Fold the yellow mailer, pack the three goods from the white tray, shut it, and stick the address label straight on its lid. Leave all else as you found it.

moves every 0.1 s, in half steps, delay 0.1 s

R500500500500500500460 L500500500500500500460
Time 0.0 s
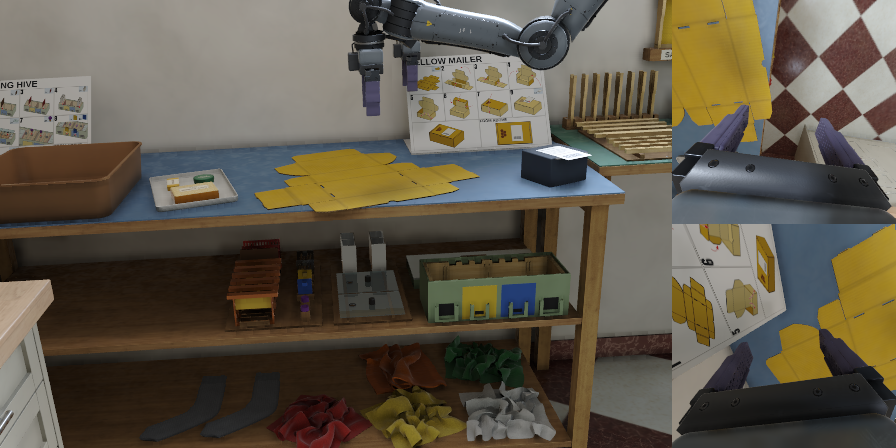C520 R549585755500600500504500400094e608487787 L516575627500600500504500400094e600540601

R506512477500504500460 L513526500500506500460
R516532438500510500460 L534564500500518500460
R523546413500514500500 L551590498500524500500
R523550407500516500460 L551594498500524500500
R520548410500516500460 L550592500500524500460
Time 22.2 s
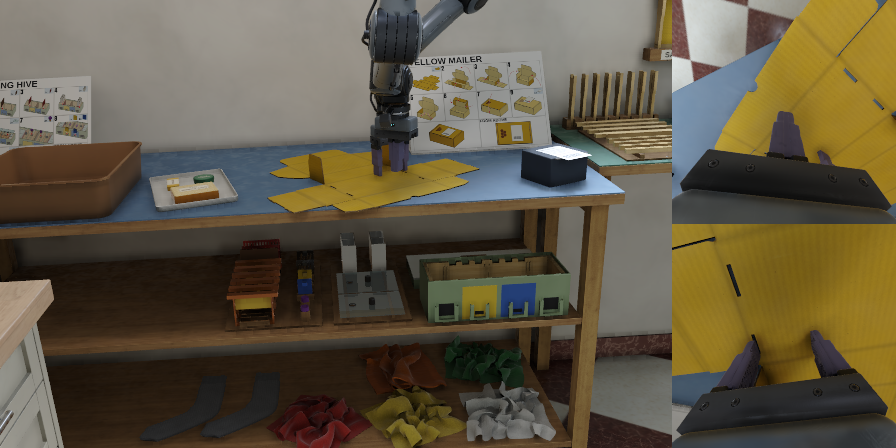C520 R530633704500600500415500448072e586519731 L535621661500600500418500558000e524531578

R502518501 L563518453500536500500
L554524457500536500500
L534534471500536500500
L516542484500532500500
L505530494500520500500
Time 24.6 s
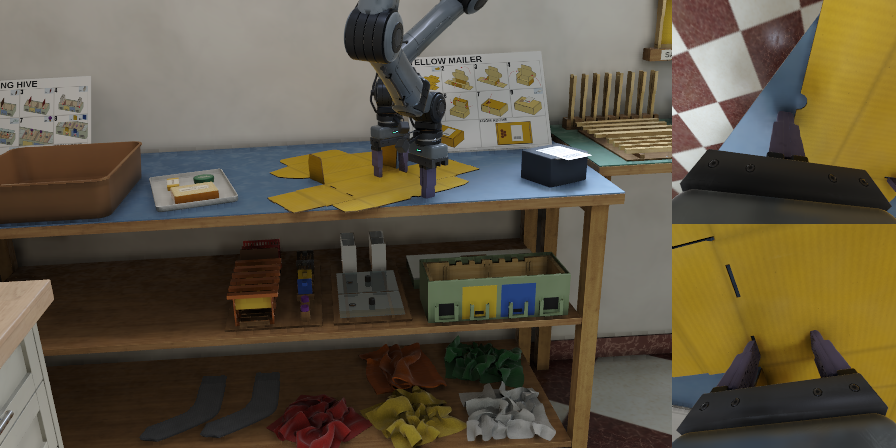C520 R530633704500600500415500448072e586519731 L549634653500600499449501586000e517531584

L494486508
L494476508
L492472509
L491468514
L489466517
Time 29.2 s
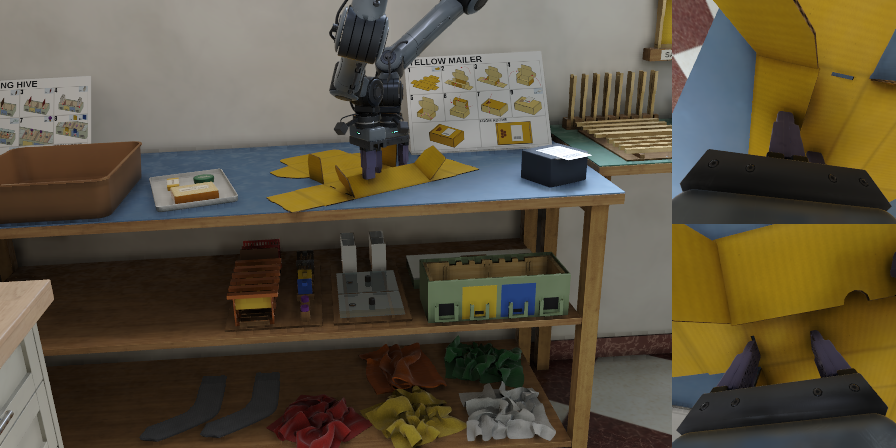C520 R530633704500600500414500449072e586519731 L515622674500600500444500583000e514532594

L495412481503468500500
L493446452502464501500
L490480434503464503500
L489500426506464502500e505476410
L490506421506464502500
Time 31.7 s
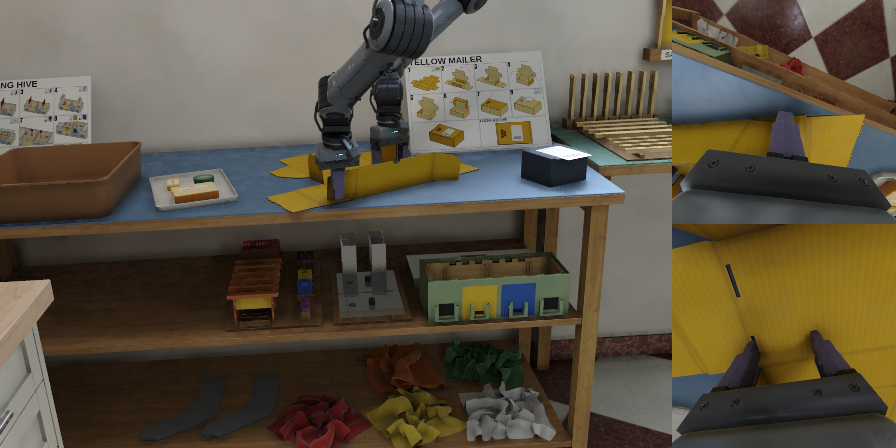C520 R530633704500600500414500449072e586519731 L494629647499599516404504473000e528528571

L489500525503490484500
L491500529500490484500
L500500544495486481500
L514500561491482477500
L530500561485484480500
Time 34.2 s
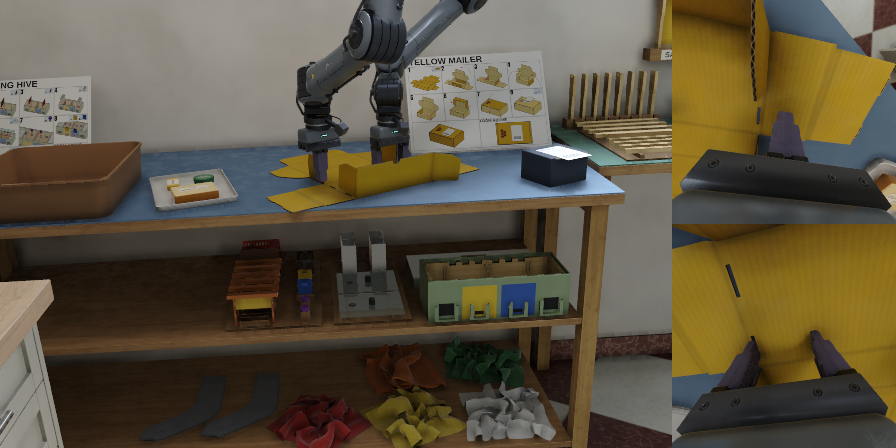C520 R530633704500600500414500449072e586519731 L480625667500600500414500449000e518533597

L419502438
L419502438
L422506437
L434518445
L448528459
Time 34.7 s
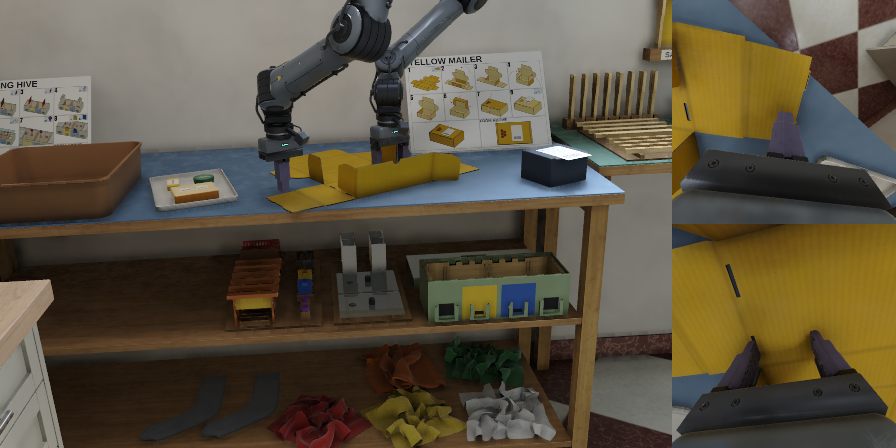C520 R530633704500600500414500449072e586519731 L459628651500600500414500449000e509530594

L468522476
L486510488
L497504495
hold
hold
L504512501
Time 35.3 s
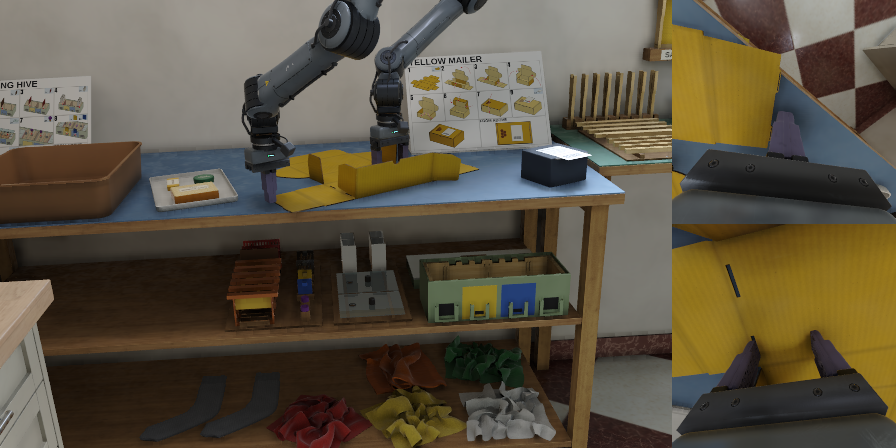C520 R530633704500600500414500449072e586519731 L454631648500600500414500449000e505529594

L509524502
L512516505
L509504505499498502500
L510504503
L509500505
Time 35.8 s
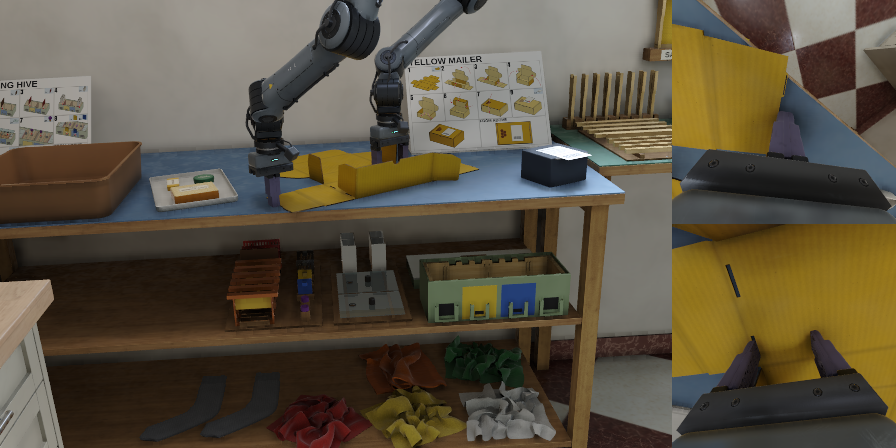C520 R530633704500600500414500449072e586519731 L456634649499600499414499448000e506529595

L509488505
L509474505501502498500
L515458507
L519444511
L528436516
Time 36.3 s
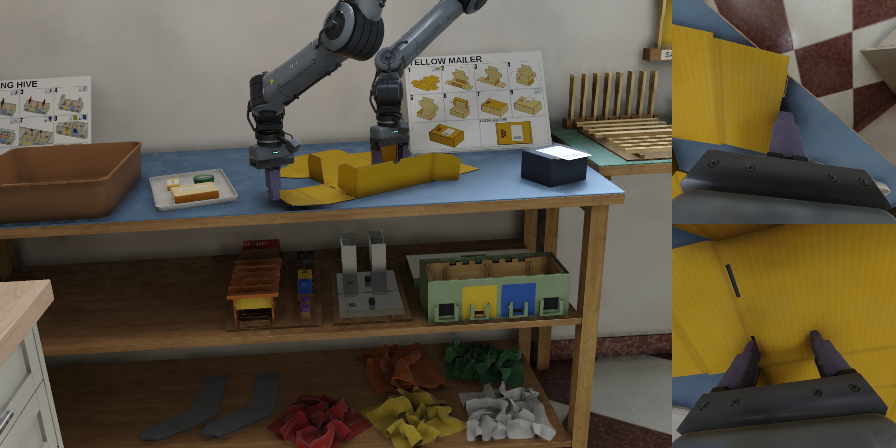C520 R530633704500600500414500449072e586519731 L457626649499600499414498449000e509530592

L535432521e537512500
L542432525e542514512
L539442525
L507490504
L468542479
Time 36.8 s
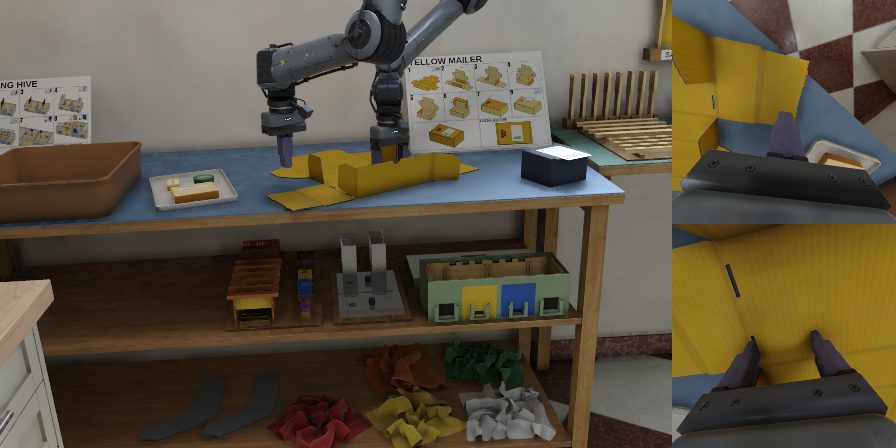C520 R530633704500600500414500449072e586519731 L466610655499600500414499449000e518533593

L453564469
L458564473
L464546475
L470520480
L482484490
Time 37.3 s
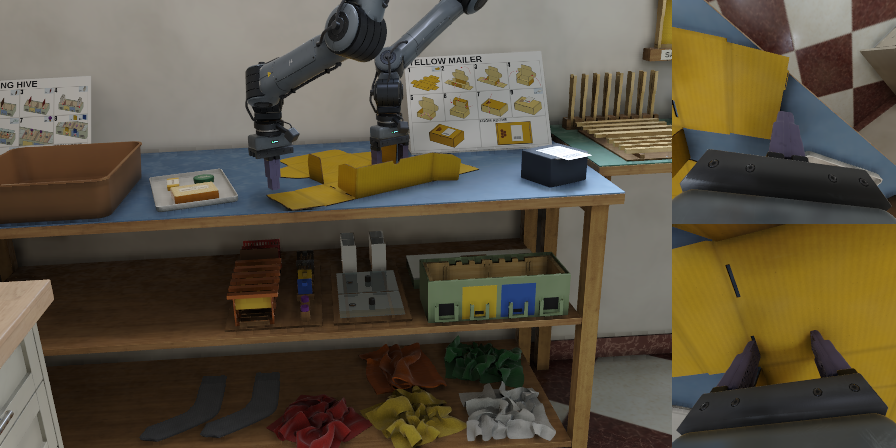C520 R530633704500600500414500449072e586519731 L455624648500600500414500449000e506529592

L502458501500500500540
L534468528
L562492557
L576504571
R506512499500498500460 L577506570
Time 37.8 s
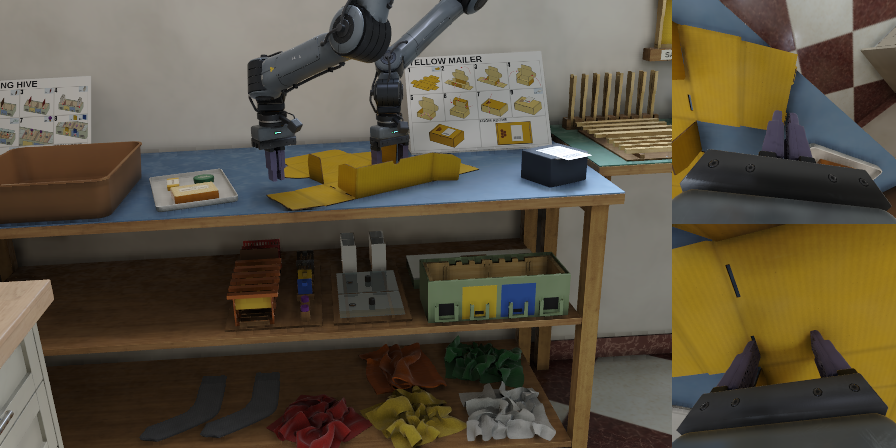C520 R530633704500600500414500449072e586519731 L463619656500600500414500449023e513532594

R515482497500500500460 L578508565
R532446496500500500460 L585510561
R556440495 L589514559
R577454489500500500460e565490547 L589516556
R587462477500500500460e563492537 L585522551
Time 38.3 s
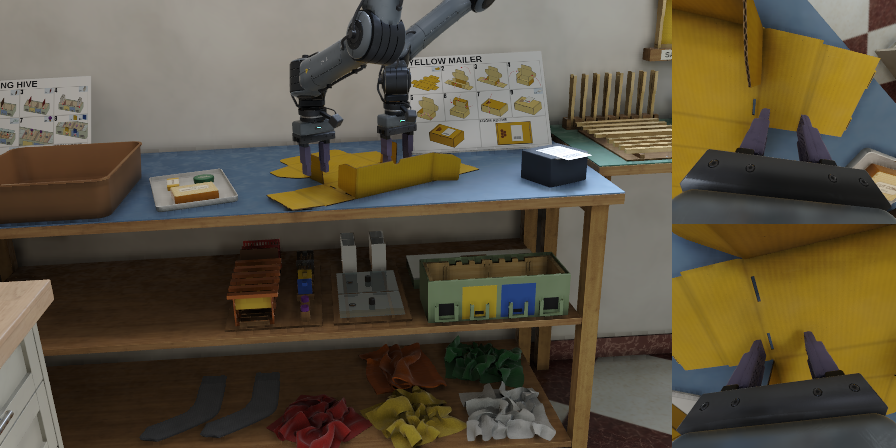C520 R540623703500600500414500449041e598518741 L486622674500600500414499449040e519534599

R581460466500500500466e562498523 L578530547
R566458449e565516494 L550538531
R552456434e566534464 L518544510
R541466422502500501500e563542443 L500538500
R538478420507500504500e559542432 L498526499
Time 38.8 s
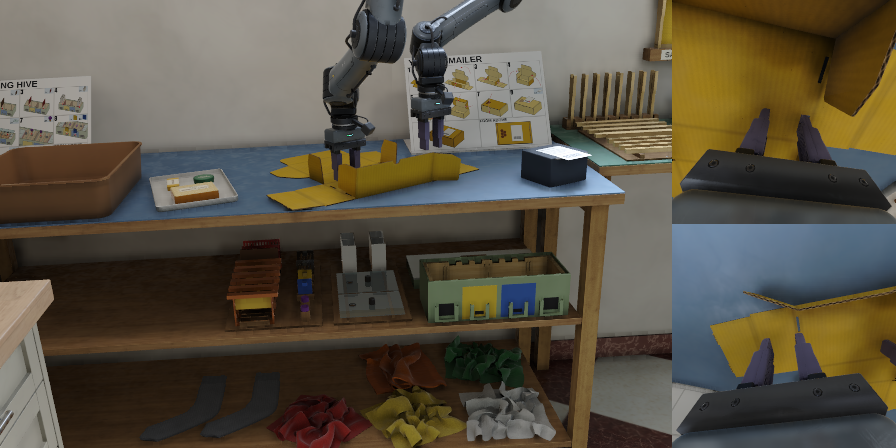C520 R558611689499600500414499449032e616523737 L500631681500600499414499449040e519534606

R532492418512500507500e547532438 L500516500
R526502422514500509500e523518460 L501512498
R516502453509500505500 L501516498
R507500482
R501500498502500501500
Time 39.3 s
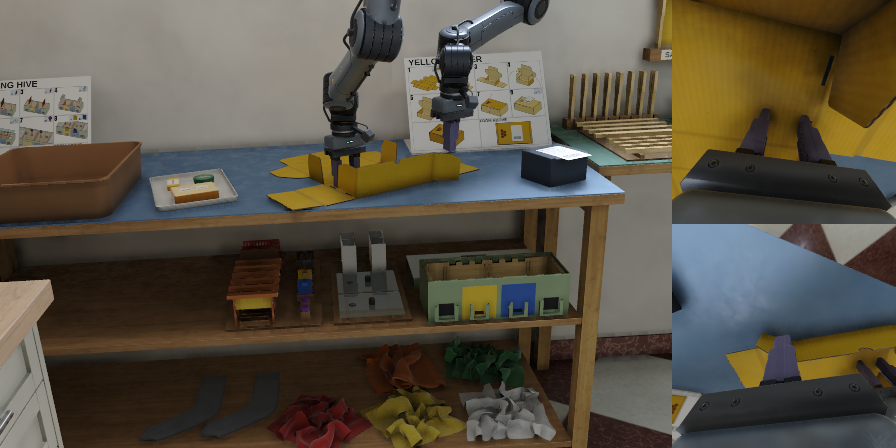C520 R565610671495599509414500449000e622528727 L500633682500600500414500449040e519533607

L501518498
hold
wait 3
R503500503
R505500504
R502500504
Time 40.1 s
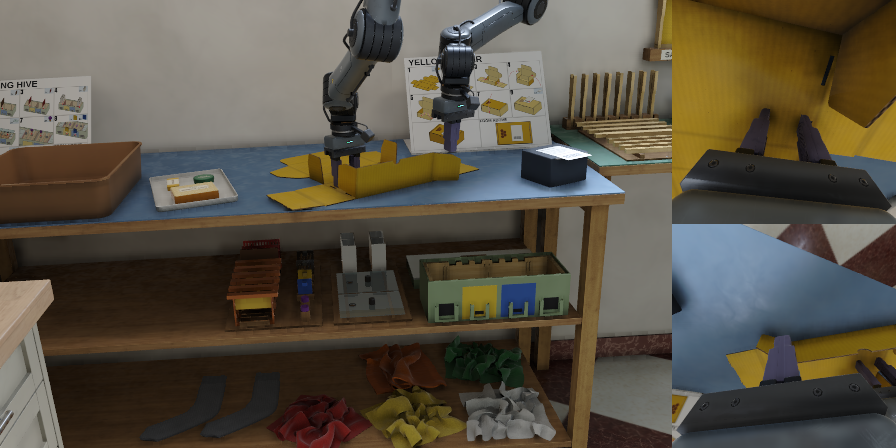C520 R566610671494599509414500449000e622528728 L500633682500600500414500449040e519533607

hold
hold
R506534508501488498500
R513570516504474498500
R512578526506470499500
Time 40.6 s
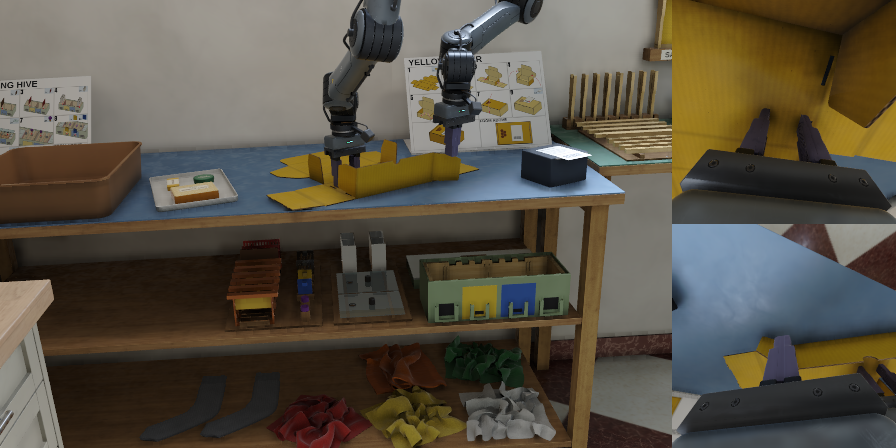C520 R567618672494599511419501441000e616526731 L500633682500600500414500449040e519533607

R515570528504470498500
R512548544504470498500e460480526
R505520556506470499500
R495504566502470504500
R489500563494472508500
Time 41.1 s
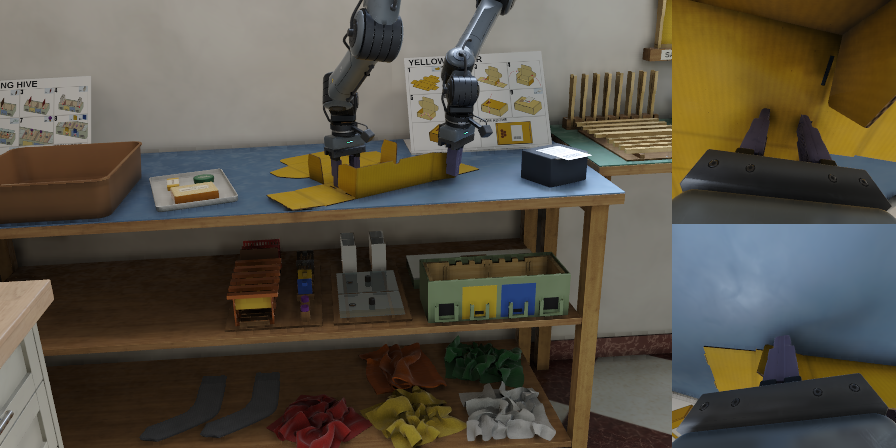C520 R568629685490599512440504420000e605519741 L500633682500600500414500449040e519533607

R474498559488474511500
R462500549484474513500e480454549
R449500536481476510500e476462535
R440500522479478506500e472474518
R436502504483476499500e459486499
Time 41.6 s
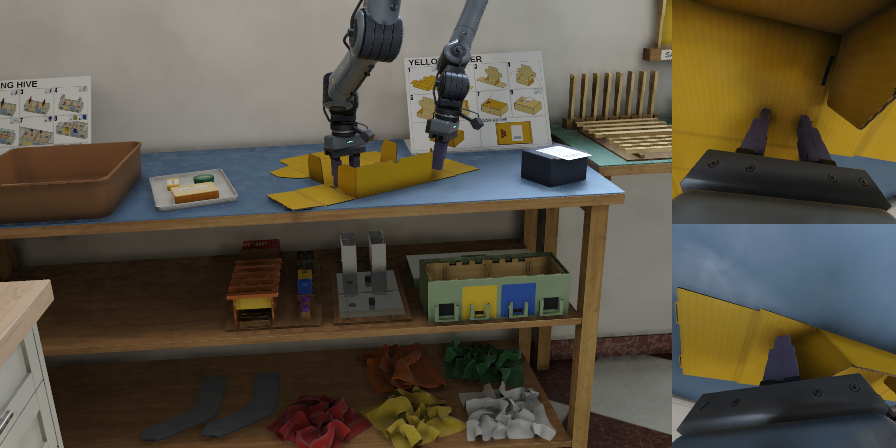C520 R557629696480598493461486409000e600509752 L500633682500600500414500449040e519533607

R435504487485476493500e443496481
R443504471491476489500e434504466
R457506461496476486500e433508455
R471508457500476484500e434510448
R482510459503476484500
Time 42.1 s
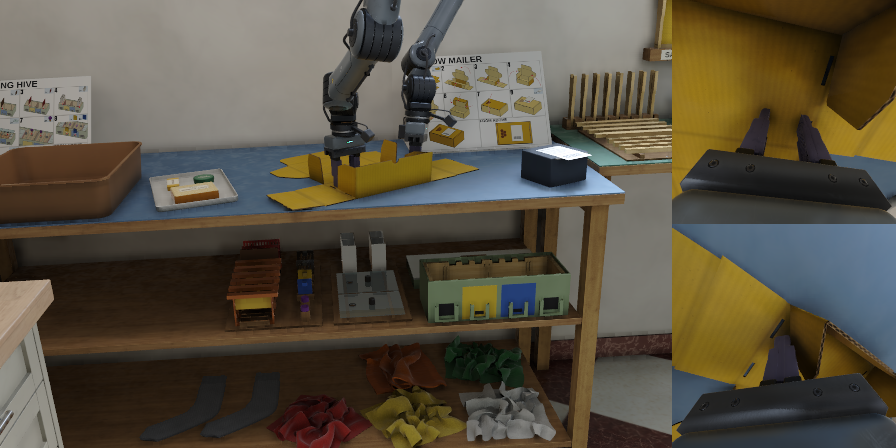C520 R543631689493598482482482403000e583509743 L500633682500600500414500449040e519533607

R491508464504476485500
R496506471505478488500
R500502484502486494500
R501500496
hold
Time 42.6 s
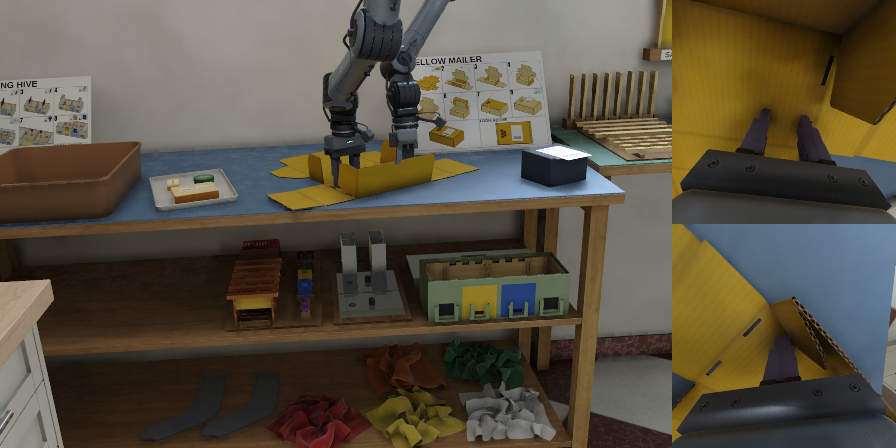C520 R541632682504599485496485401000e574510733 L500633682500600500414500449040e519534607

R499500507500498500500
R483492533509488502500
R463484563518478507540
R456472575519474508540e470460517
R463462576516472506540e480460527
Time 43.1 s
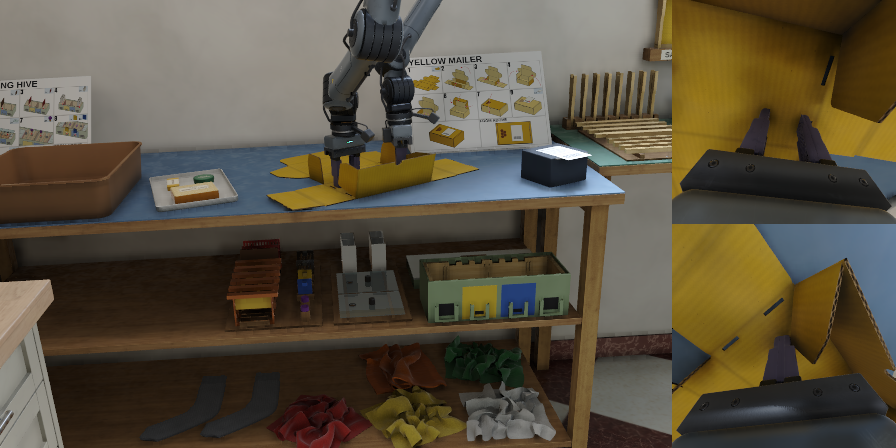C520 R535628694502600495511495401001e570505736 L500633682500600500414500449040e519533607

R472444568509472505540e497458547
R486430561503470503540 L503514497
R490434568500468500540 L511492493
R497452576498468499540 L526472488
R505478585497470497535 L544472479
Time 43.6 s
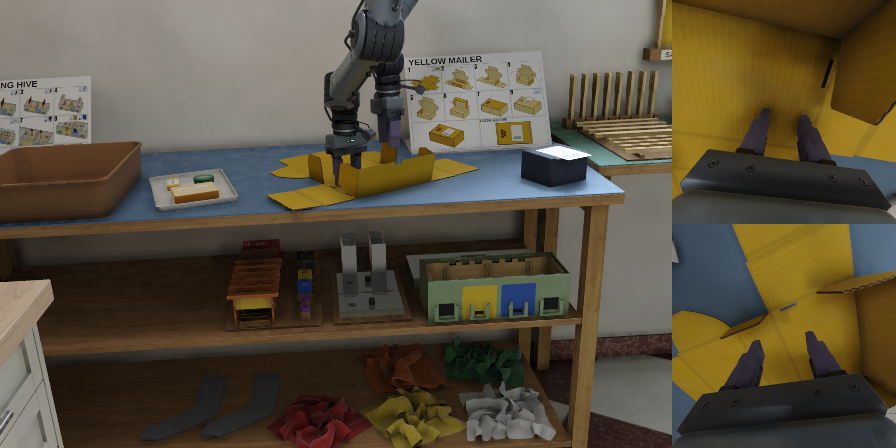C520 R530612713500600499540499408074e570491750 L503630681500600500414500449040e521534603

R506496586495474496500 L556490474
R505502554497484497500 L545510478
R500502516 L523520488
L508520494
R500502500500500500500 L503520500
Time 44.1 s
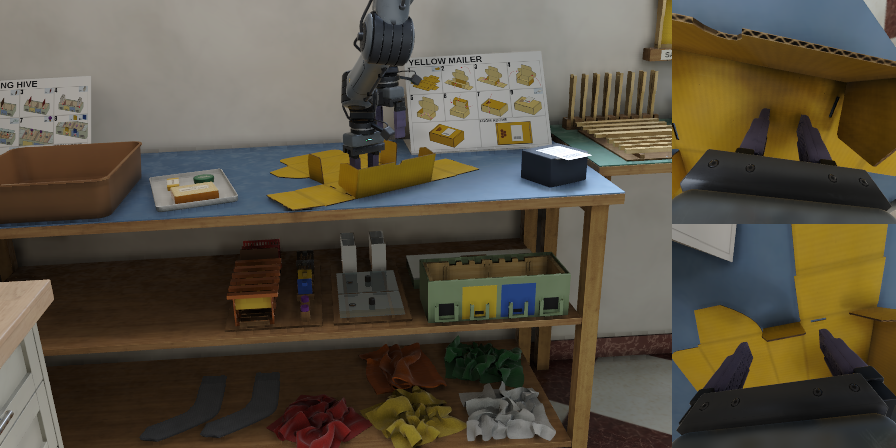C520 R531611725502600497551496414094e573487754 L512632676500600500414499449040e523534598

L502516501
L499512502
L500516500
hold
L500518500
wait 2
R502526501
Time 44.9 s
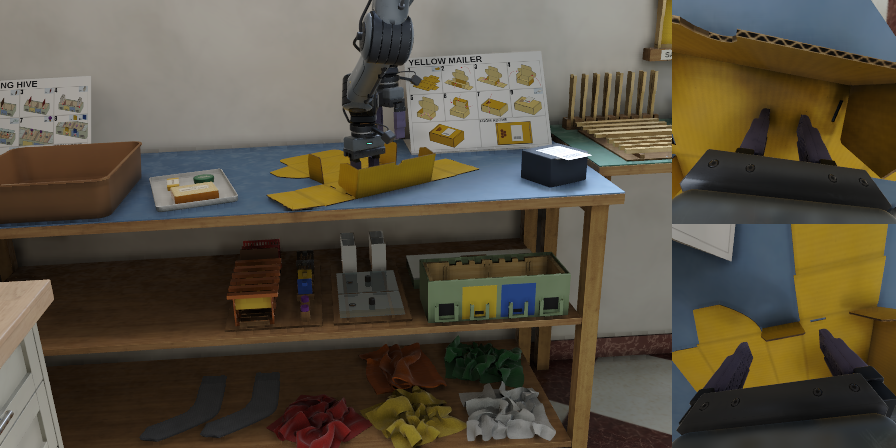C520 R531612725502600497551496414094e573487754 L513633676500600500414500449040e523534599

R502552501e508546475
R503562500e513556469
R503556503
R507532495
R507506488
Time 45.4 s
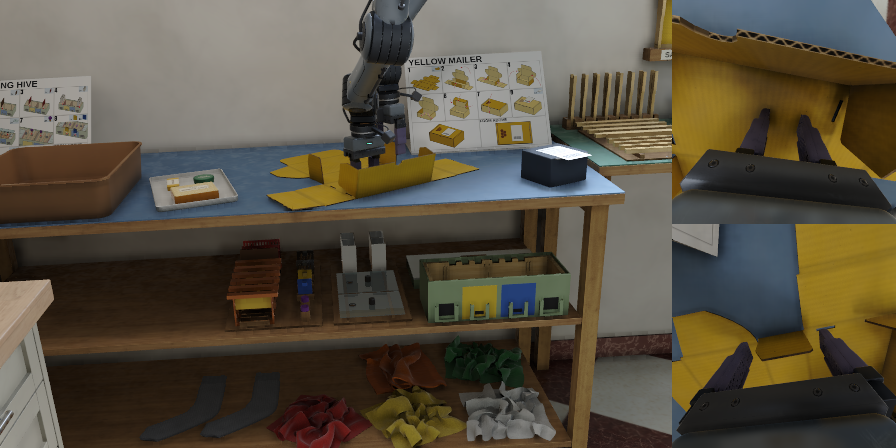C520 R532625724502600497551496414094e574498747 L513633676500600500414500449040e523534599

R506496492
R505492497
R506484492498500499500
R510474485497500497500
R516464474494500498500
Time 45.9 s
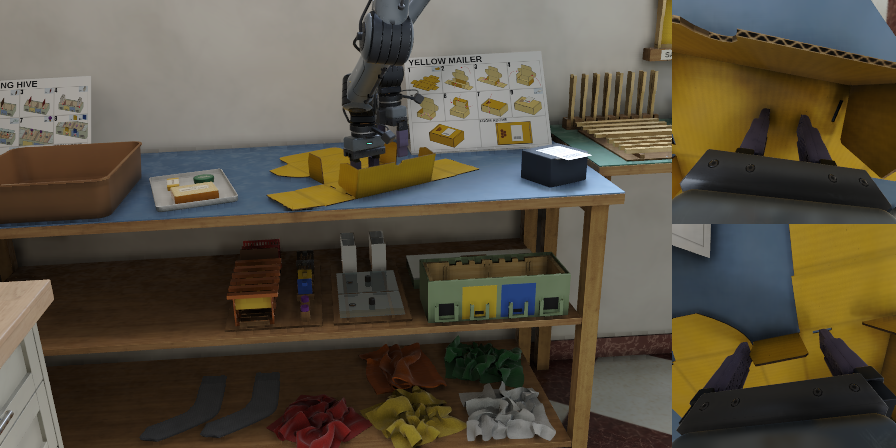C520 R533623722502600497551496414094e575497749 L513633676500600500414500449040e523534599

R521460465493500496500
R527462455494500495500
R532466446492498494500
R539476441491498495500e505496507
R540490440493500496500e503502500
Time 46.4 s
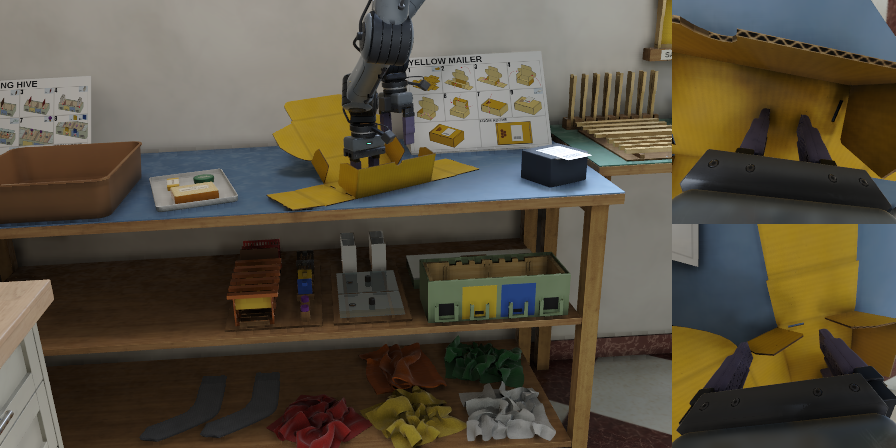C520 R538612712504600493551491414094e578493754 L513633676500600500414500449040e523534599

R537502443494500495500
R532512449
R526518462498498499500
R521518475500500500477
R514516486502500501500
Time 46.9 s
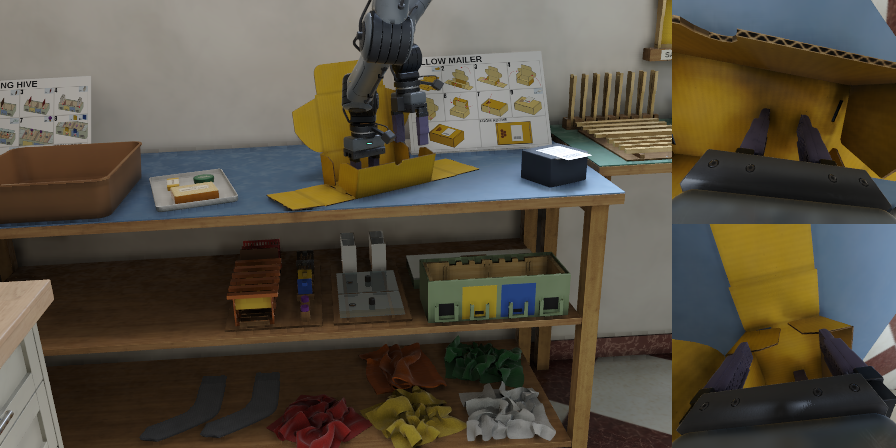C520 R545613700504600492551491414094e578497751 L513633676500600500414500449040e523534599

R508514496504500501500
R504514501503500500500
R503514503504500501500
R502516507507500504500
R501518508509500505500
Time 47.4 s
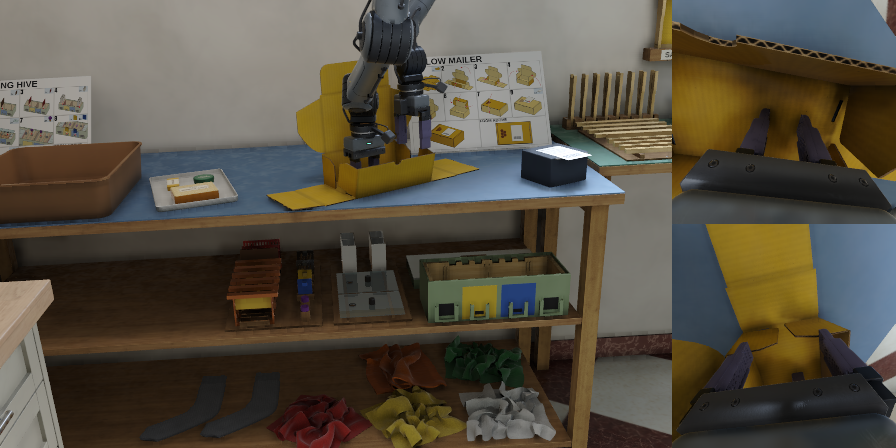C520 R545613700502600497551496414093e577497751 L513633676500600500414500449040e523534599

hold
R506510499502500501500 L500510500500500500460
L500474500
L502428501
L500402500
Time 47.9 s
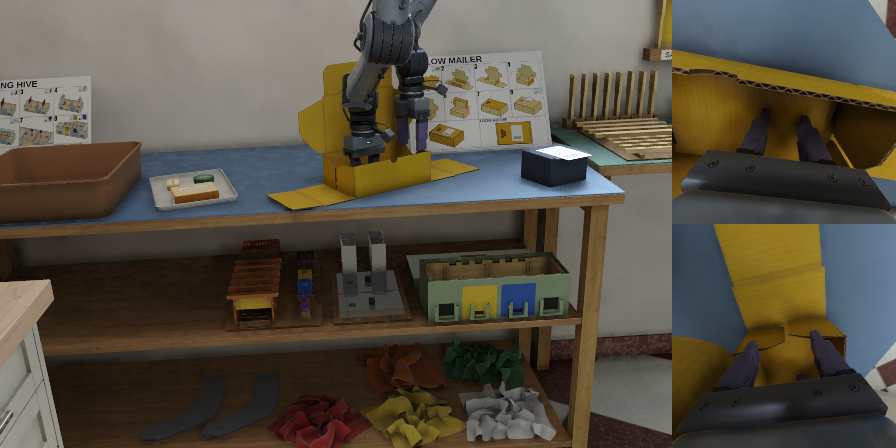C520 R545614701500600500551500414071e577498750 L513628676500600500414500449034e525534596

L492402494
L464424480
L437452466
L419476456
L412494452
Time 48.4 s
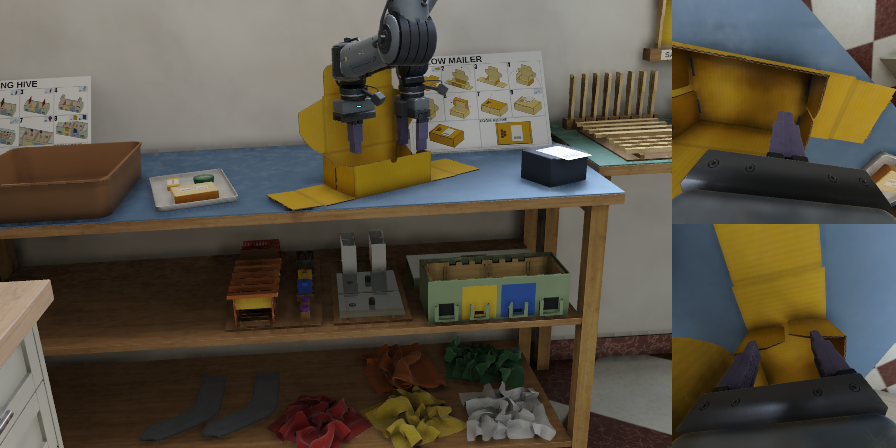C520 R545614701500600500551500414071e578498750 L503608672500600500414500449000e534534592

L408506451
L409512453
L409514456
L411518454e453498503
L411520454
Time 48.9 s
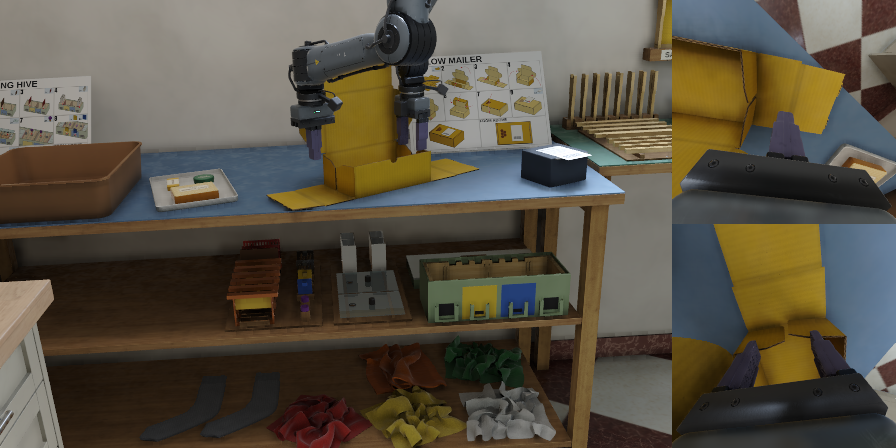C520 R545614701500600500551500414071e578498750 L477610659500600500414500449000e528534594

L411522454
L420534459
L433550465
L461570478
L488580490
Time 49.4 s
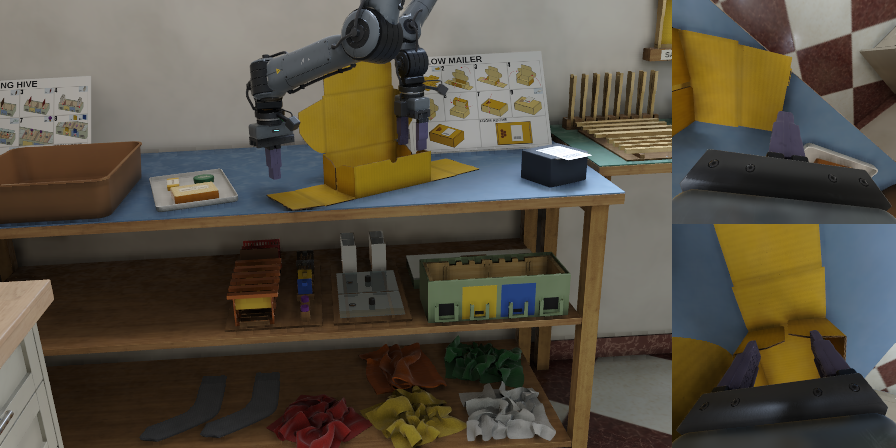C520 R545614701500600500551500414071e578498750 L455621649500600500414500449000e512531594

L501556496
L501522498
L500506500
hold
L503502500
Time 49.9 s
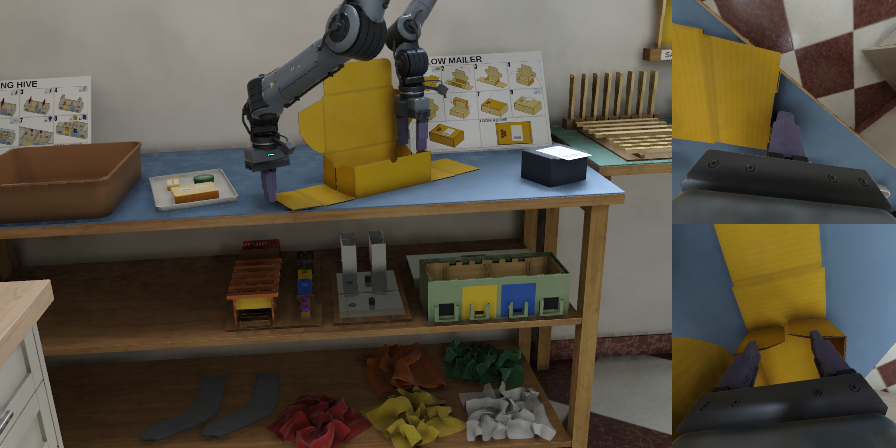C520 R545614701500600500551500414071e577498750 L454631648500600500414500449000e508530596

hold
hold
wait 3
L503502497
hold
hold
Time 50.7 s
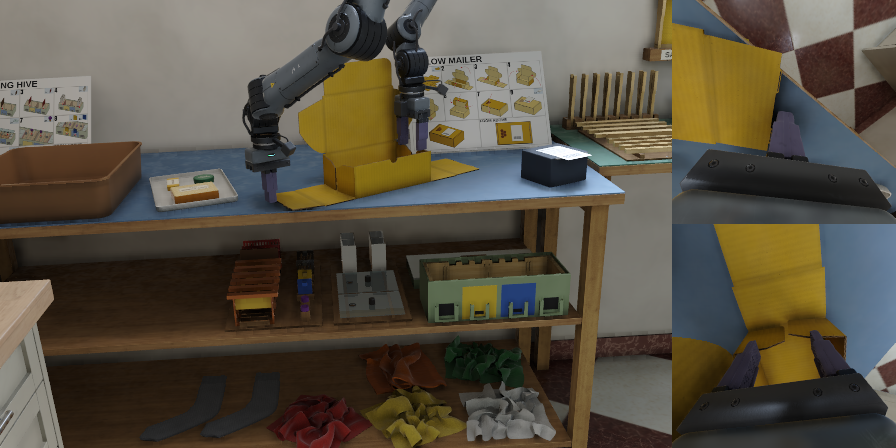C520 R545614701500600500551500414071e577498750 L455631648500600500414500449000e509531596

L501500498
hold
L501502498
L506512499500498500500
L510520503
L512514505
L512500505501500498500
L512480505506500490500
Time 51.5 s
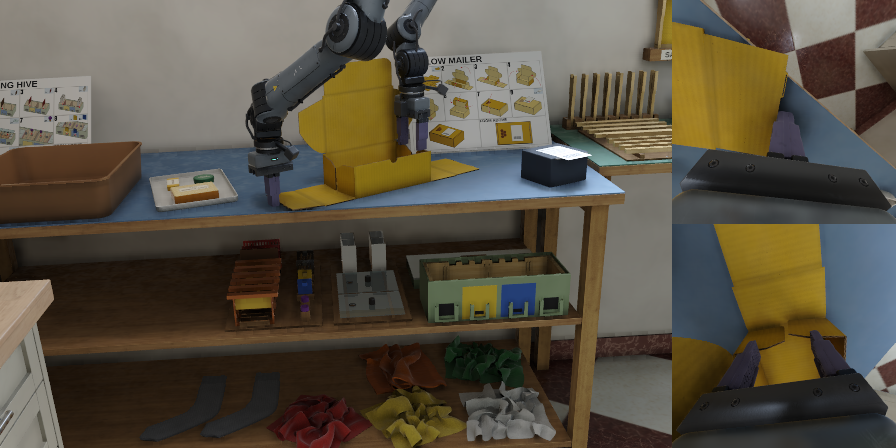C520 R545614701500600500551500414071e578498750 L456634649500600500414500448000e509531597

L512466505511500483500
R504510498 L507474504507500488500e490498499
Le469490490
L503500500501500498500e463486485
Le463484485
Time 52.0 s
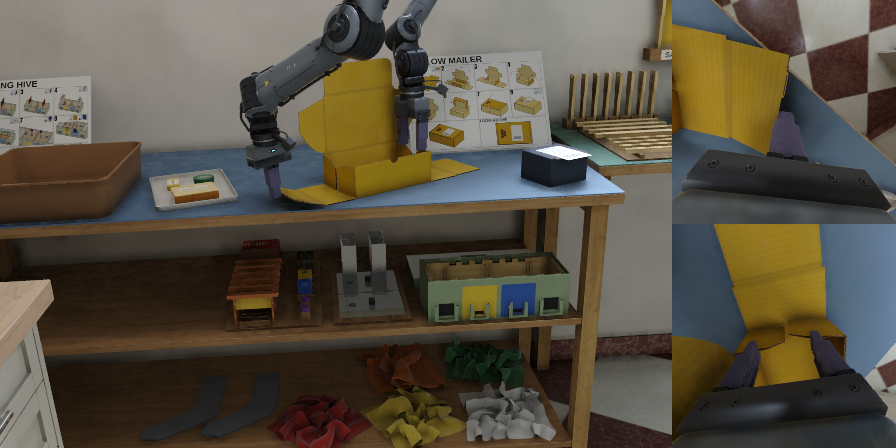C520 R545614701500600500551500414070e577498750 L458628650508600505415509448000e505529595

L503500500e461482488
Le462480489
Le462480492
Le464480493
L503500500e464480496
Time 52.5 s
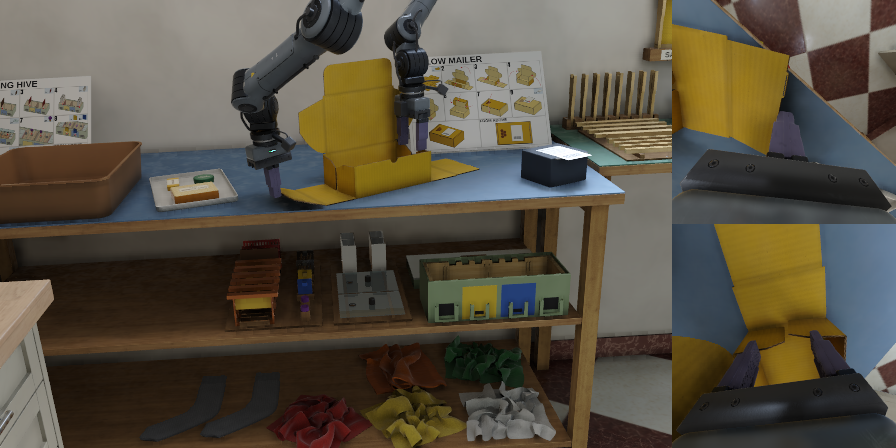C520 R545614701500600500551500414070e577498750 L458628650508600505415510448000e494524592

Le466478497
Le466478497
L504498501501500498540e467478499
L513474506509500489540e476480485
L525444513519500480540
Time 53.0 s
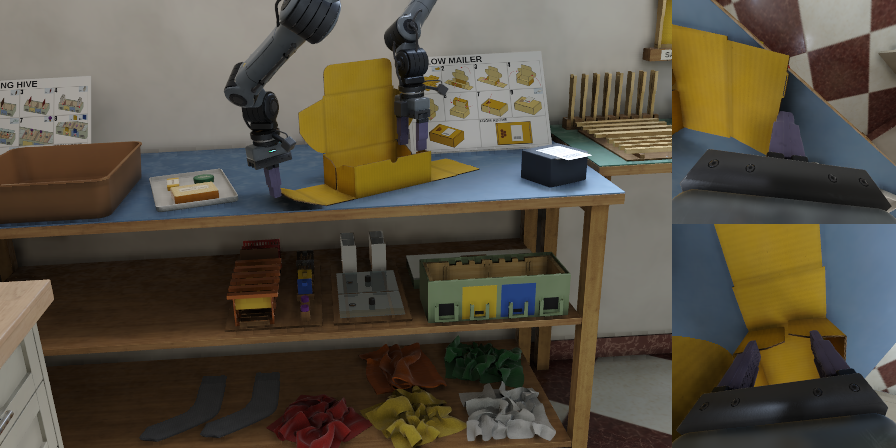C520 R545614701500600500551500414071e577498750 L458627650509599506415511449000e485518591

L539430522526498475540
L549430528529498472540
L549442528526496472540
L548456527526496472528
L548476530526498472500
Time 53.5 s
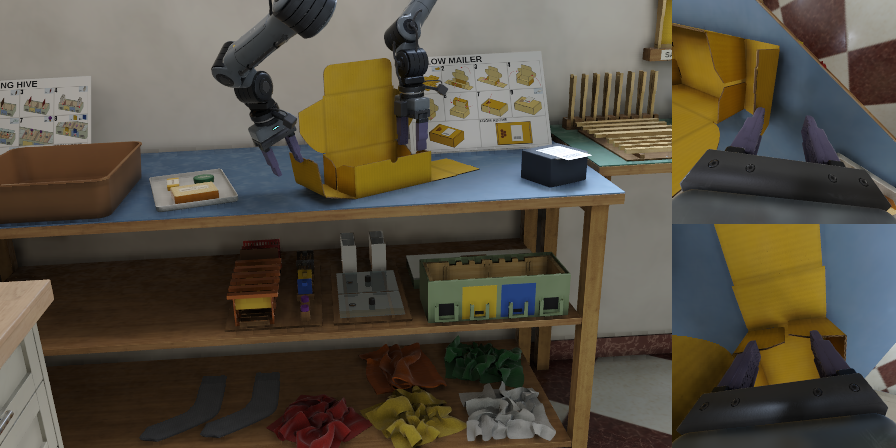C520 R545614701500600500551501414071e577498750 L469610656532590529423543453068e486516582

L547496528524498471500
L547514528521496475500
L547526528514496483500
L548530527509498492500
L547528528506498499500
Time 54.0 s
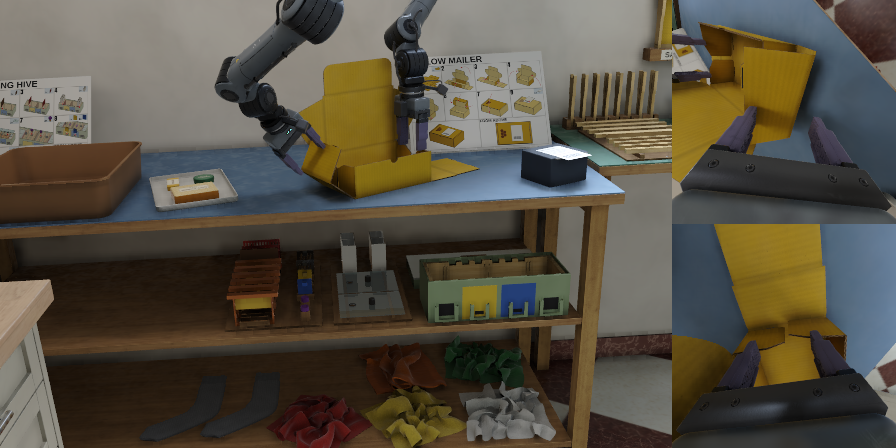C520 R545614701499600500551501414071e577498750 L482612664549574546436566461074e490521588

L551520530502496501500
L555510531502496501500
L557502532499498507500e546522486
L554498532497498513500
L540502523492496519500
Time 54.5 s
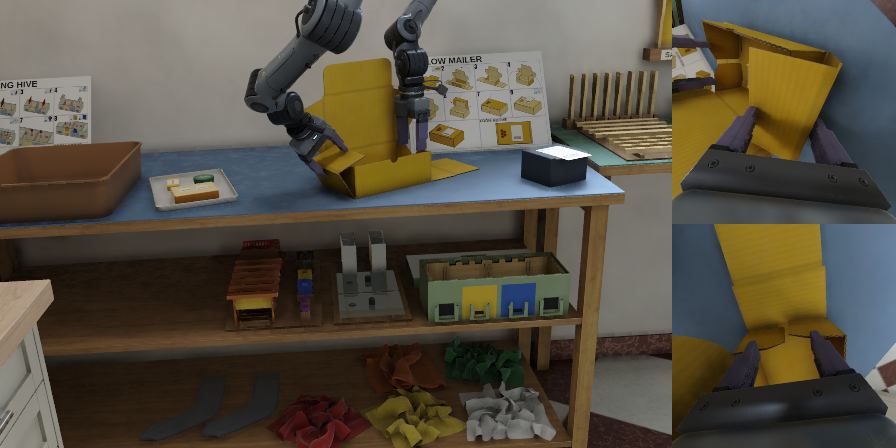C520 R545614701500600500551501414071e577498750 L496615673545575548434564461075e501526585

L522508511488498527500
L510512503486498532500
L503516500486496535500
L500520497489496535500
L497524497489496535500
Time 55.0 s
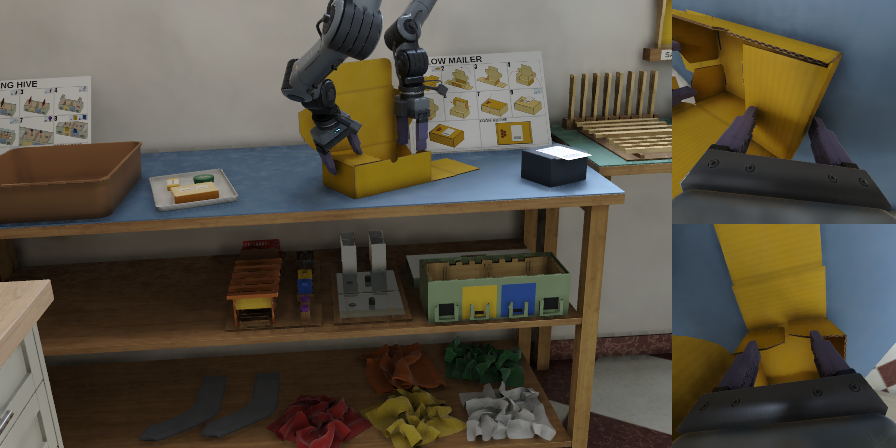C520 R545614701499600500551500414071e577498750 L501617676520589540421539453074e509528580

L492528494489498535500
L488528490489498535471
L483528486489498535500
L479528485490498534500
L479528485495500522500
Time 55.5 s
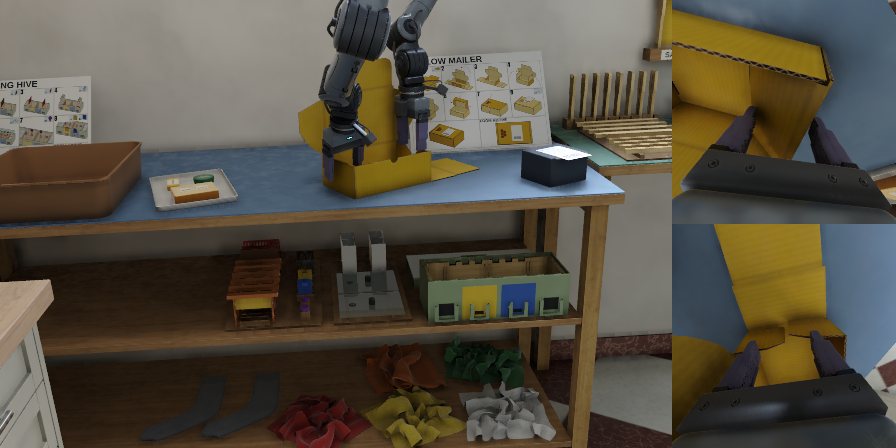C520 R545614701499600500551500414071e577498750 L498625674489594531414506449074e511528579

L488526490498500509500
L492518494
hold
L495504496
L495504496499500502460
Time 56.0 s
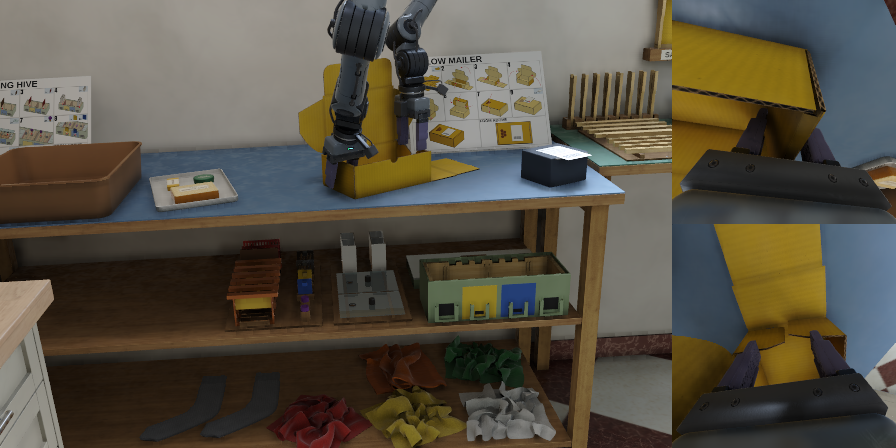C520 R545614701499600500551500414070e577498750 L496629672482594530414500448046e511528580

L495502496499500502460
L492502494499498502467
hold
L501504498
L500504497
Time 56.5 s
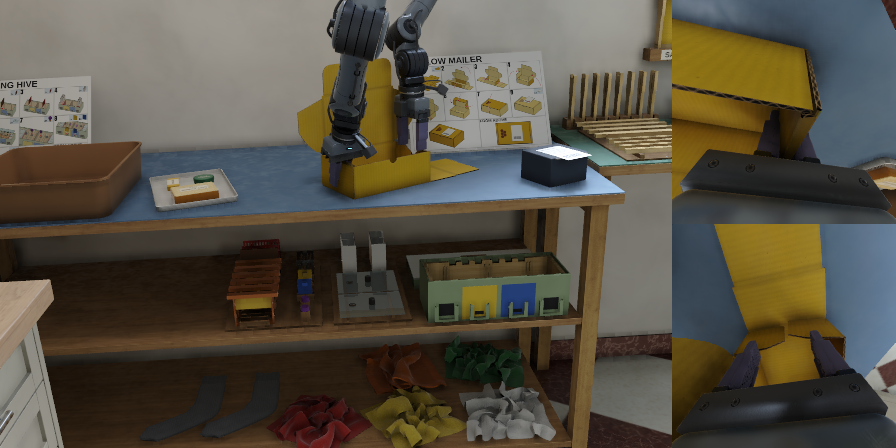C520 R545614701499600500551501414071e577498750 L495629672483594530415501448016e510528579

L497504495
hold
hold
L500514497499500502497
R507506501 L501524498
